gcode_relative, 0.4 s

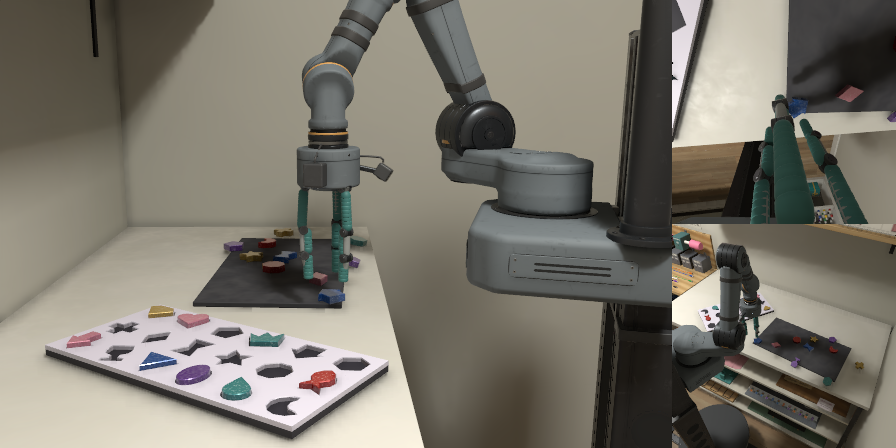R 389 22 891, -1 0 -100, 84 -54 -1, 53. Base. Camera 73 1086 1197, 27 -94 -20, -96 -28 0

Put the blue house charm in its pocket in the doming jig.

G91 G1 X6.5 Y-24.4 Z-15.0 A-0.1 B0.1 C-4.5 S52.8
